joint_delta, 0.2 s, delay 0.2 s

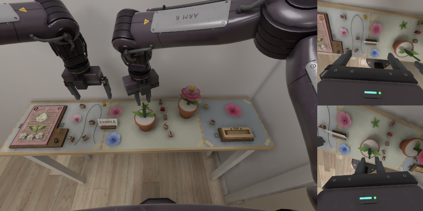R joints 115 -2 -115 78 -70 30 147, 497 50 195, 0 0 -100, 39 -92 0, 28. L joints 124 39 -127 96 -73 24 143, 515 240 207, 0 0 -100, 2 -100 0, 110. Torso joints 727. Base. Camera 131 1 631, 62 -2 -79, -2 -100 0

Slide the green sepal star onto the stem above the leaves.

R528627499626494472522495 L393362521380558490590500 B500500500
